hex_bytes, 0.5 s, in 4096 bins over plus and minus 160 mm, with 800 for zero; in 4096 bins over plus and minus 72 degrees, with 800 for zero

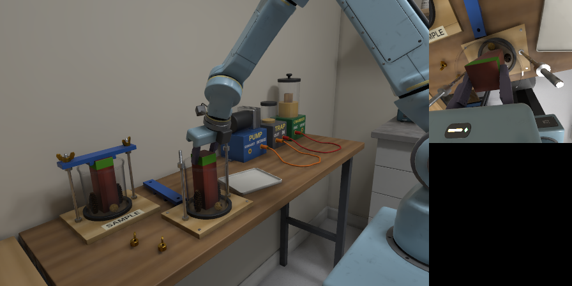R -22 246 738, -22 94 26, 74 -1 67, 46. Base. Camera 406, -1 28 96, 100 4 0

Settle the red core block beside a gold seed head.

7E18017AF8007FF7F9799800800800
